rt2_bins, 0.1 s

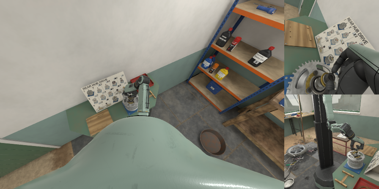R 583 78 199, 1 -1 -100, 25 97 0, 13, tips 22 34 129, 23 79 131, 8 52 89, -14 49 80. Base. Head -3 58. Camera 99 -4 992, 53 -3 -85, -5 -100 0

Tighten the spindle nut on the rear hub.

0 128 128 128 128 128 161 227 128 128 128 128 128 128 128 128 128 128 128 128 128 128 128 128 128
